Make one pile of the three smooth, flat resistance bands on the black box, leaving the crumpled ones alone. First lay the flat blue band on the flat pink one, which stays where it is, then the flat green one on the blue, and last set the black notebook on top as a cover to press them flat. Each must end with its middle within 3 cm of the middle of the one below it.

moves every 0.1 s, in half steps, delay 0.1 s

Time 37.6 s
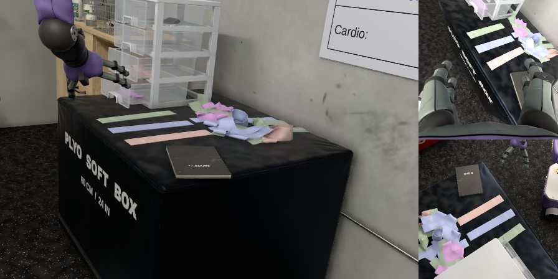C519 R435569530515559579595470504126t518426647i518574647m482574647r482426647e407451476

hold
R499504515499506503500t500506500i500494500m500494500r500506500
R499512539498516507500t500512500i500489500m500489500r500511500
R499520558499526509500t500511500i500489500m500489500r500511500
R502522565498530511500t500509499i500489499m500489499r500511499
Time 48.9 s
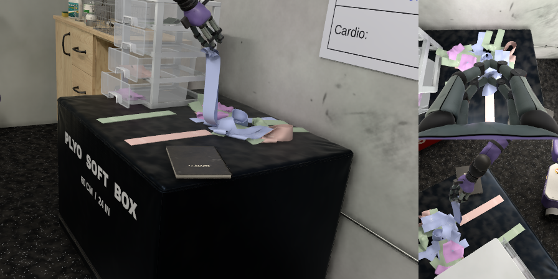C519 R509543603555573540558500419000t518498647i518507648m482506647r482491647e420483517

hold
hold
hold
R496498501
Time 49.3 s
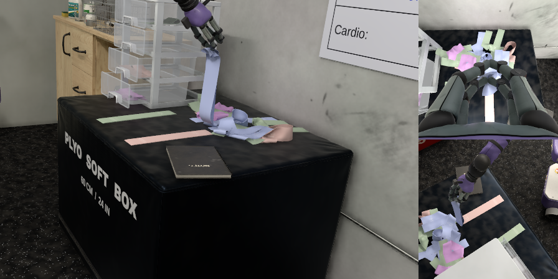C519 R509543603555573540558500419000t518498647i518507648m482506647r482491647e420483517

R500500500
R505500496
hold
R501498497
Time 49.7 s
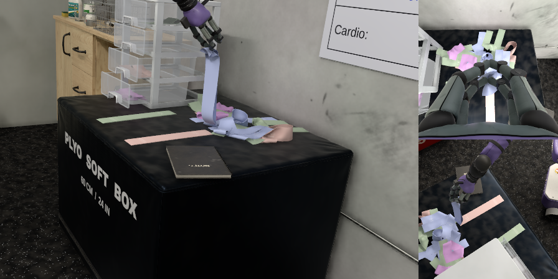C519 R509543604555573540558500419000t518498647i518507648m482506647r482491647e420483517

hold
hold
hold
hold
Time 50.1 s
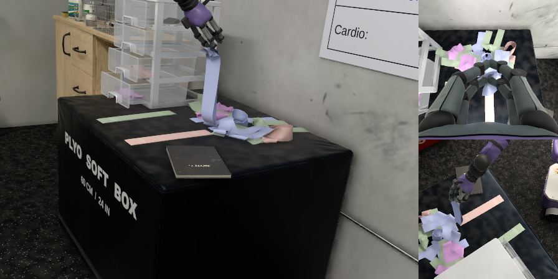C519 R509543603555573540558500419000t518498647i518507648m482506647r482491647e420483517

hold
hold
hold
hold
hold
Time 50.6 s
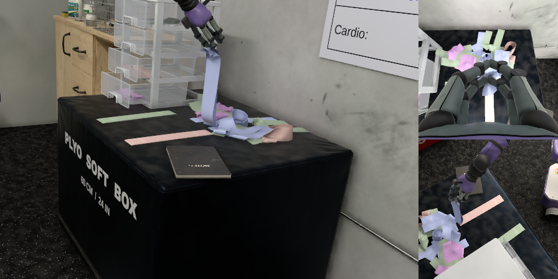C519 R509543603555573540558500419000t518498647i518507648m482506647r482491647e420483517

hold
R487522498
R474546492
R461558480
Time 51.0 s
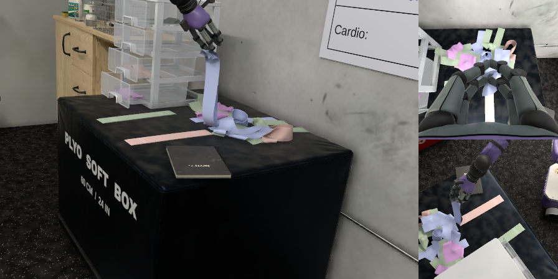C519 R508547602555573540558500419000t518498647i518507648m482506647r482491647e420483516

R451562470e475458500
R444566462499500503500e465456510
R441566459
R440566455497500503500
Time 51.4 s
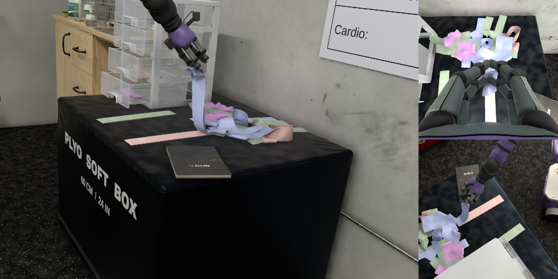C519 R497561595555574540559500419000t518498647i518507648m482506647r482491647e415475516

R438566456497500503500
R440568455497500503500
R439566458
R439566460497502503500e436522578
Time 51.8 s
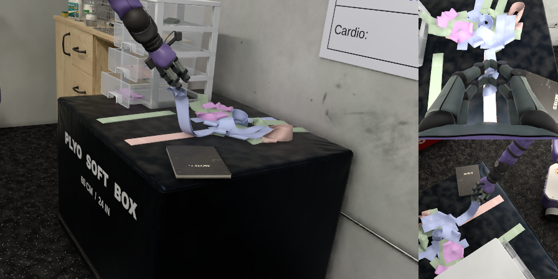C519 R485574587553575539559500419000t518498647i518507648m482506647r482491647e402470529

R449566457497502503500e458528555
R454572453497502503500e467538550
R450572460497502503500
R451570464497500503500
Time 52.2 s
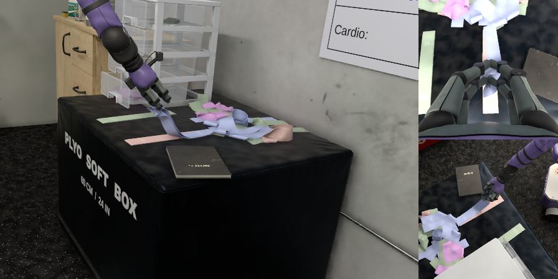C519 R471592577551577537558500419000t518498647i518507648m482506647r482491647e389476544

R456566465497500503500
R461558473
R469550479499500503500
R476542485
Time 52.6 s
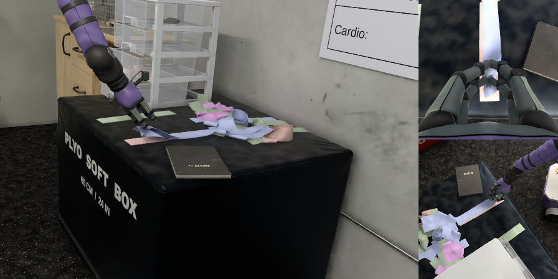C519 R462606570550579536558500419000t518498647i518507648m482506647r482491647e384486552

R481530488498500501500
R490514495
R497504499
R501500502
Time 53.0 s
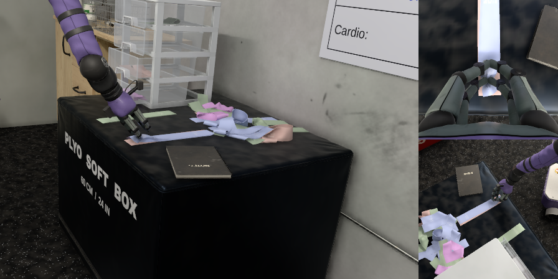C519 R459611567549579535558500419000t518498647i518507648m482506647r482491647e383492555

R499500503
hold
hold
hold
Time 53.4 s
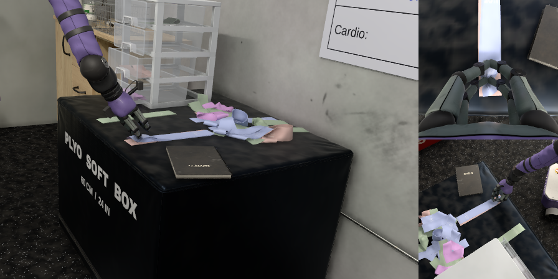C519 R459611567549580535558500419000t518498647i518507648m482506647r482491647e383492555

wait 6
Rt500532476i500453461m500457465r500544465
Rt500516487i500470478m500473481r500528481
R501498497t500493497i500499494m500501496r500502496
Rt500481500i500515499m500516500r500487500
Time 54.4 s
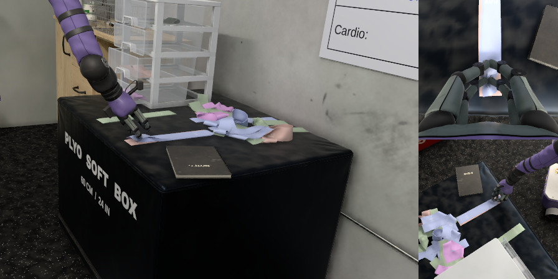C519 R459611568549580535559500419000t518496646i518506647m482506646r482491646e383492555

Rt500483501m500518500r500485500
Ri500515502m500517502r500484502
Rm500507501r500493501
Rm500501501r500499501
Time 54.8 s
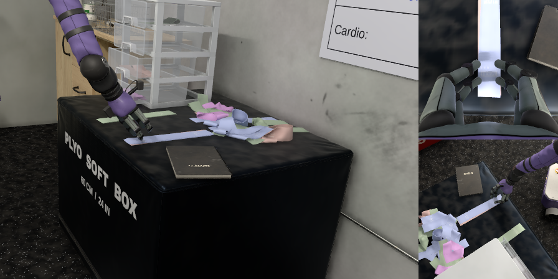C519 R459611567549580535558500419026t518479646i518520647m482523646r482477646e383492555

R498498501
R498496501m500498500
R500492500
R496488501
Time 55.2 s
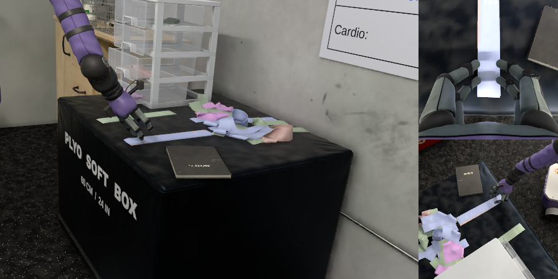C519 R459611567549580535558500419028t518478646i518522646m482523647r482478647e383491555

R500478500
R500462500
R492454513
R470464542500498500500
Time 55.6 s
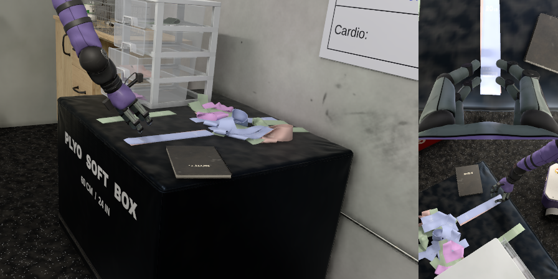C519 R458606568549580535558500419028t518478646i518522646m482522647r482478647e382487553

R452482568500496500500e439490519
R441496580502496499500e418516537
R438502583501496497500e411526538
R441504585501496497500e412532533
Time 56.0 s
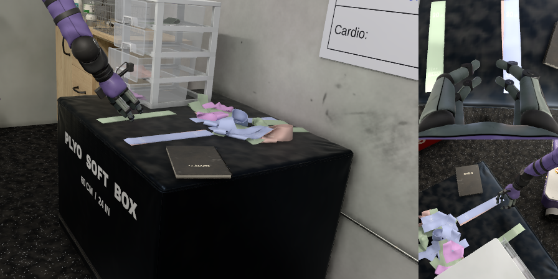C519 R447601583549579537560500420028t518478646i518522646m482522647r482478647e370484557

R440506583501496497500e418532527
R440504583502496499500e430524518
R446504576502496499500e441522512
R455504565
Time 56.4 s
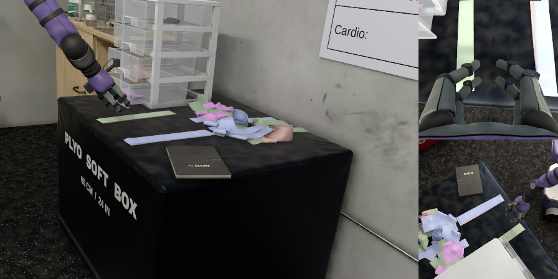C519 R434602601548578539563500422028t518478646i518522646m482522647r482478647e352490562

R461502552499498498500
R472500540e476510504
R481502526502498499500e479514505
R491502512e489512504
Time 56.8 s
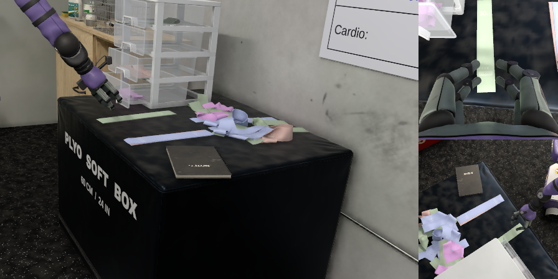C519 R426603612548578540564500423028t518478646i518522646m482522647r482478647e345492563

R496502501
hold
R502500499
R500500500
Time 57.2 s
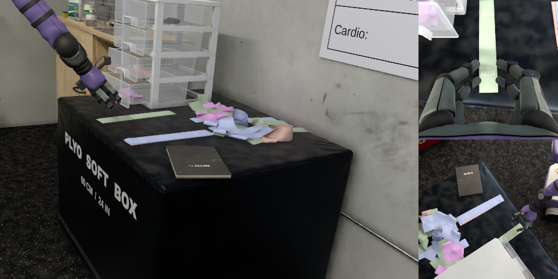C519 R426603612548578541564500423028t518478646i518522646m482522647r482478647e343494563

hold
R498506501
R500526500
R502540499
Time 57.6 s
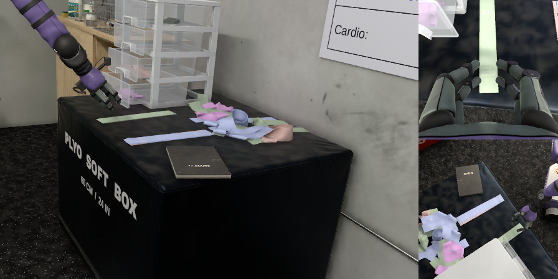C519 R426604612548578541564500423028t518478646i518522646m482522647r482478647e343495564

R504538499
R502528499e502524506
R502522499
R502518499
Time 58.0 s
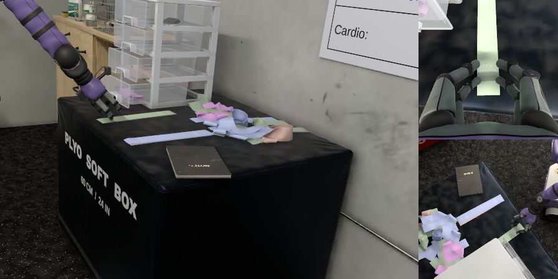C519 R426612612548578541564500423028t518478646i518522646m482522647r482478647e343502566

hold
R499506498
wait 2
Rt500504500i500496500m500496500r500505500
Rt500505500i500495500m500495500
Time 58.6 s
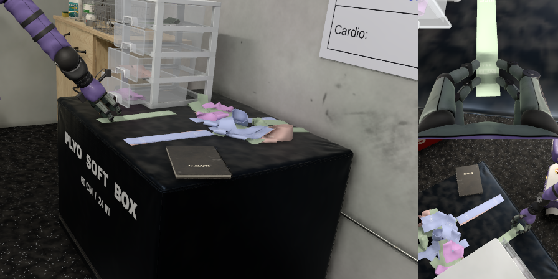C519 R426613612548577541564500423028t518478646i518522646m482522646r482478647e343504566

R499504498r500506500
Rt500505500i500495500m500495500r500506499
Rt500505500i500495500m500495500r500507499
Rt500505500i500495500m500495500
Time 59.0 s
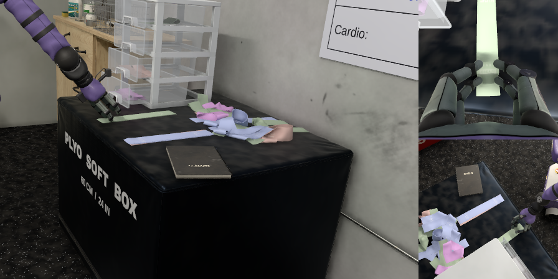C519 R426613612548577541564501423016t518484646i518517647m482518647r482481647e343504566

Rt500505500i500495500m500495500r500506500
R498506501t500505500i500495500m500494500r500505500
Rt500505500i500495500m500493499r500506500
Rt500505500i500495500m500492499r500506499
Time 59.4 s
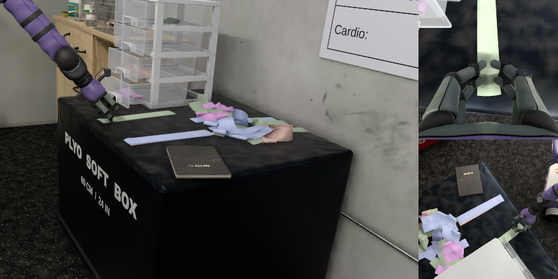C519 R426613612549577541564500423004t518491647i518511647m482517648r482485647e343504566

Rt500505500i500495500m500492499r500507499
Rt500505500i500495500r500507499
Rt500505500i500494500m500493499
Rt500505499i500493499m500498499r500506499
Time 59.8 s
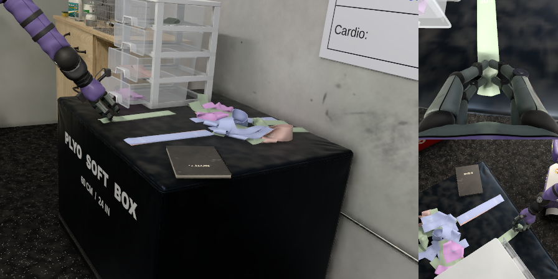C519 R426613612549577541564500423000t518495647i518508648m482513648r482490647e343504566

R500506500t500505499i500492498r500507499
R498506501t500505498i500493497m500495498r500504498
Rt500515493i500479489m500480492r500518491
Rt500526483i500463475m500464479r500533478
R499504498t500536473i500452458m500453464r500544463
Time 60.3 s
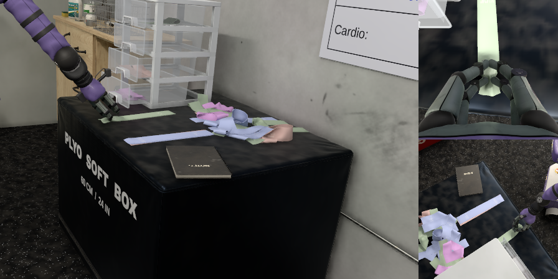C519 R426613613548577541564500423000t518496648i518507648m482511646r482493646e343504566

Rr500544464
Rm500456466
Rt500533475r500543465
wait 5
R499500498
R499498498
R500494500
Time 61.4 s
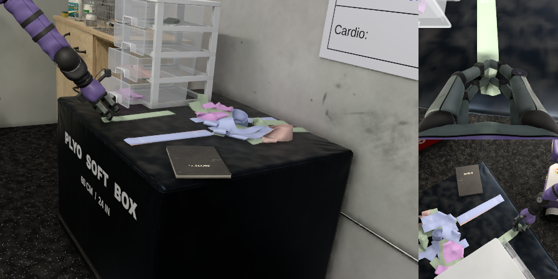C519 R426613612548577541564500423000t518498647i518507648m482509646r482494646e343504566

R500492500
R500486500
R501480502
R512468511e509478495
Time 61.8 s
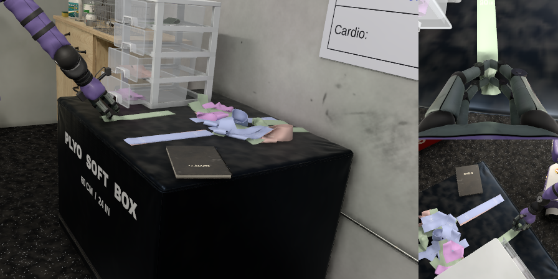C519 R426612612548578541564500423000t518498647i518507648m482509646r482494646e343502566

R526454520501500497500
R538438531
R545428537501500497500
R550422540503500497500
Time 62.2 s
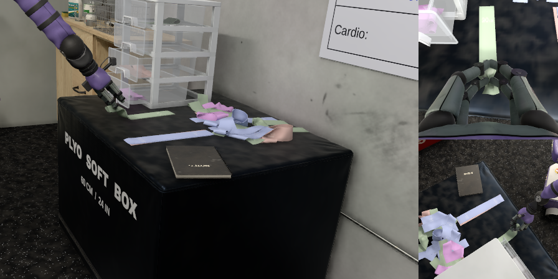C519 R431602617549577541564500423000t518498647i518507648m482509646r482494646e348495564

R548422540503500497500
R550422540503500497500
R553424541503500497500
R553426543503498497500
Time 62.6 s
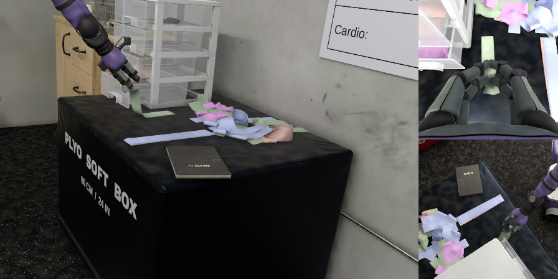C519 R442585626551575543564500423000t518498647i518507648m482509646r482494646e366481556

R557424541e592488453
R557426541e582506463
R558430543e573522472
R563430539e561534481
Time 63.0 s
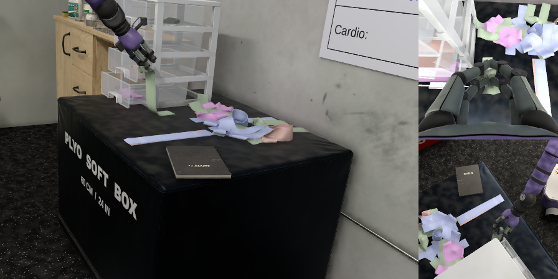C519 R454568636552573544564500423000t518498647i518507648m482509646r482494646e387478546

R563432535e549544489
R562434520e538542495
R560438507501502497500e531536498
R552444490e523518492
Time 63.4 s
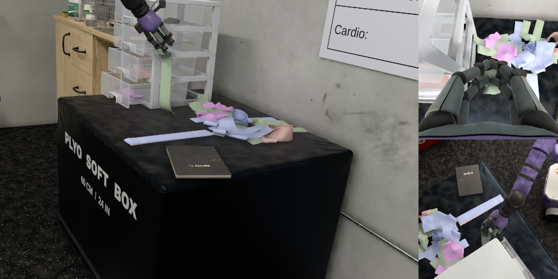C519 R468553643552574544564500424000t518498647i518507648m482509646r482494646e399487544

R546454475e519498483
R545472459500502500500e522484473
R543490449e524476466
R549498440500502500500
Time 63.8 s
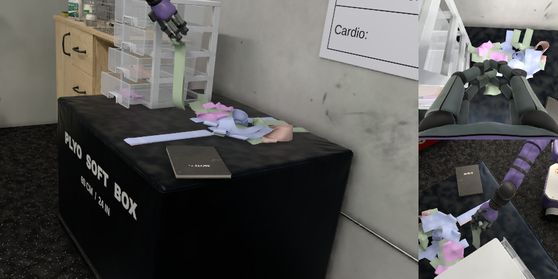C519 R480543637553573543563500422000t518498647i518507648m482509646r482494646e404488540

R556500431500504500500
R558500429500504500500
R558498431
R553500435500502500500
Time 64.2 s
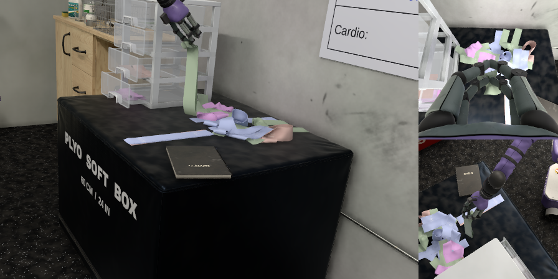C519 R492543623554573541561500421000t518498647i518507648m482509646r482494646e410483530

R547500441500504500500
R542498449500504500500
R536498458
R526500465500502500500
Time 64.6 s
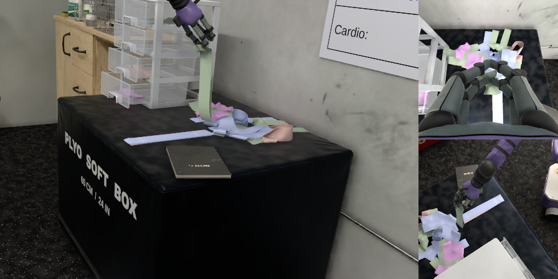C519 R503543610555573540559500419000t518498647i518507648m482509646r482494646e416482522

R519500474
R513498483
R509498490
hold
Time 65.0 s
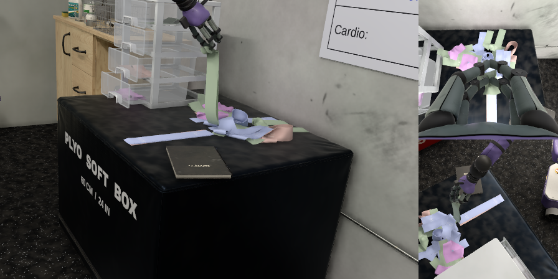C519 R508543604555573540559500419000t518498647i518507648m482509646r482494646e419482518

hold
R499500498
hold
hold
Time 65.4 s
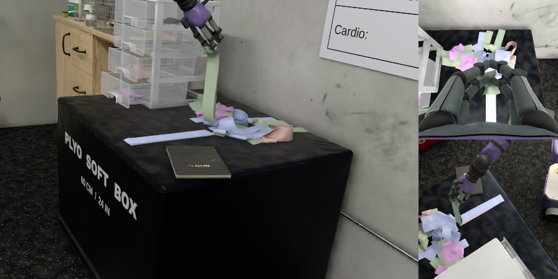C519 R509543604555573540559500419000t518498647i518507648m482509646r482494646e419482518

hold
hold
hold
hold
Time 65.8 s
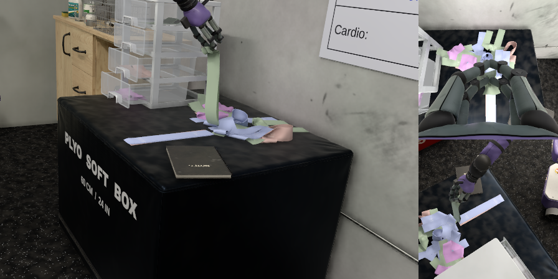C519 R509543604555573540559500419000t518498647i518507648m482509646r482494646e419482518

hold
hold
hold
hold
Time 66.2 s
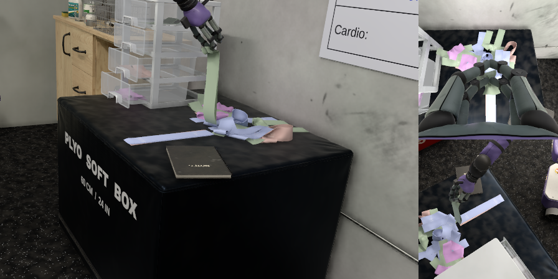C519 R509543604555573540558500419000t518498647i518507648m482509646r482494646e419482518

hold
hold
R490522495e492488503
R478544486
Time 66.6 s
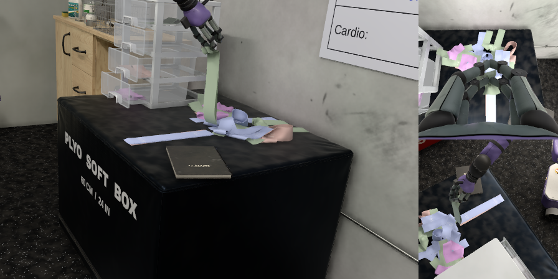C519 R509543604555573540559500419000t518498647i518507648m482509646r482494646e419482518

R464556477
R449562469498500501500
R444564460
R444566454499500503500
